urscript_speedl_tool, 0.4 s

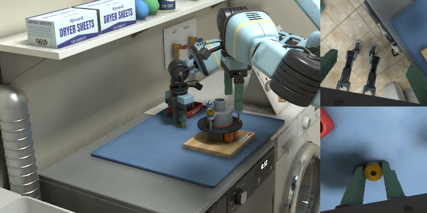R 41 773 1870, 0 100 -1, 64 0 -77, 27. L 174 488 1344, 0 100 0, -10 0 100, 110. Base. Camera 794, -2 35 94, 100 5 0

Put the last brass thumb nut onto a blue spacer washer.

speedl(in_tool([0.000, 0.005, -0.021, 0.00, 0.00, -0.17]), a=5) # right
rq_move(255) # right
speedl(in_tool([0.000, 0.000, 0.000, 0.00, 0.00, 0.00]), a=5) # left
rq_move(0) # left
set_base([0.000, 0.000, 0.000])
